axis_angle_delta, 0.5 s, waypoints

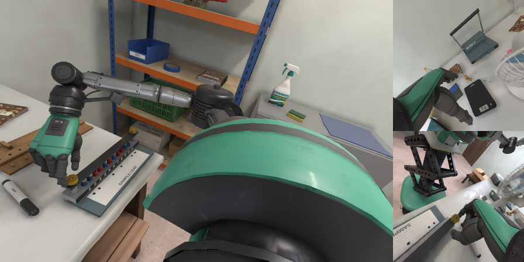R 436 -304 841, -2 1 -100, -39 92 2, 19, tips 15 26 124, 15 76 126, 6 44 74, -10 40 66, -21 39 59. L 514 242 1133, 0 0 -100, -100 0 0, 96, tips 15 12 123, 21 -106 124, 4 -106 125, -13 -107 122, -28 -104 102. Base. Head -72 30. Camera 128 -85 1224, 15 -82 -55, -93 -31 22

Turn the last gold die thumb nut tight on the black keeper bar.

right position: -0.7 2.9 -0.1; rotation: -0.93 -0.31 -0.19 0.2; gripper: 0.0; thumb: 0.0 0.8 -0.1; index: 0.1 -1.6 -0.2; middle: 0.0 0.0 -0.2; ring: 0.0 0.0 -0.2; little: 0.0 0.0 -0.1
left position: 0.1 -0.1 -0.1; rotation: 0.29 0.95 0.06 0.1
base: 0.0 0.0 0.0
head: 0.1 0.0
